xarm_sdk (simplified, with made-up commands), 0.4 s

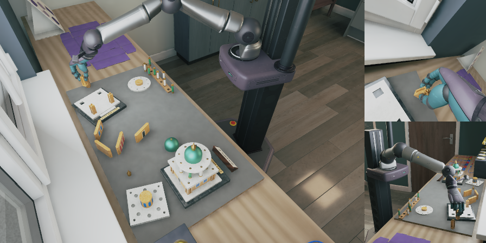R 801 -138 98, 0 0 -100, 81 -58 0, 13, tips 15 32 125, 24 60 126, 6 61 125, -10 42 57, -22 41 52. Base. Camera 603 901 798, -18 -66 -73, -96 27 -1
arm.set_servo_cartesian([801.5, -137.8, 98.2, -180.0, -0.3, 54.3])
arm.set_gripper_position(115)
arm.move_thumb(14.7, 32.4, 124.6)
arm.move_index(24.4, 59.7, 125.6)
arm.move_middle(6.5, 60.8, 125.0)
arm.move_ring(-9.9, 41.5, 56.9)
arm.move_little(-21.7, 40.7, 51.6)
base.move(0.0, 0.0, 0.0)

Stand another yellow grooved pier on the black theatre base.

arm.set_servo_cartesian([757.4, -98.2, 113.9, -179.9, 0.1, 36.2])
arm.set_gripper_position(1)
arm.move_thumb(15.9, 45.3, 120.5)
arm.move_index(22.8, 52.0, 123.1)
arm.move_middle(6.2, 56.1, 123.2)
arm.move_ring(-10.7, 42.2, 56.3)
arm.move_little(-21.2, 40.4, 51.7)
